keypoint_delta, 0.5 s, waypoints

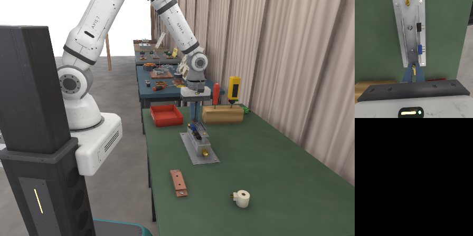R 77 355 816, 0 100 0, -98 0 -20, 8. Base. Camera 1310, 1 41 91, 100 -2 0

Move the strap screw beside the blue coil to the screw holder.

R499479494491501499506501502 B500500500
